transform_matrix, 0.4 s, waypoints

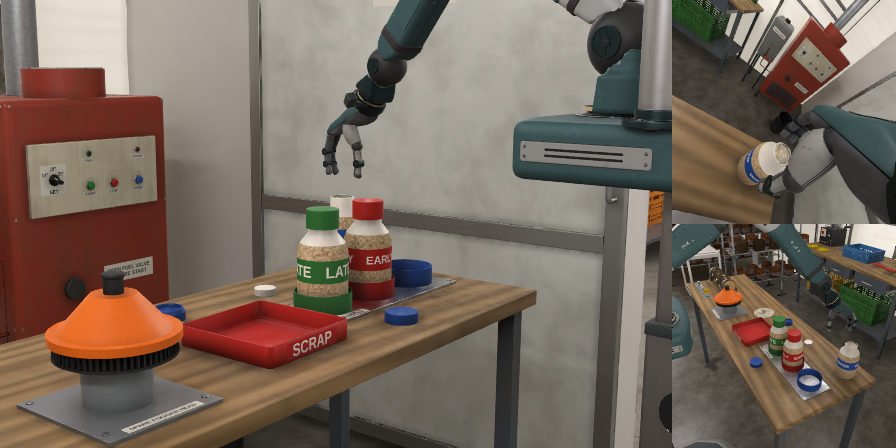R 689 -104 222, -1 0 -100, 98 -19 -1, 70, tips 15 4 124, 21 89 126, 4 90 125. Camera -489 1267 430, 65 -74 -17, -75 -66 0
matrix: 0.189 0.982 -0.008 0.689 0.982 -0.189 0.003 -0.104 0.001 -0.008 -1.000 0.222; gripper: 0.070; thumb: 0.015 0.004 0.124; index: 0.021 0.089 0.126; middle: 0.004 0.090 0.125

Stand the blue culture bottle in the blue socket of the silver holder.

matrix: 0.235 0.972 0.003 0.734 0.972 -0.235 0.001 -0.147 0.002 0.003 -1.000 0.185; index: 0.022 0.090 0.126
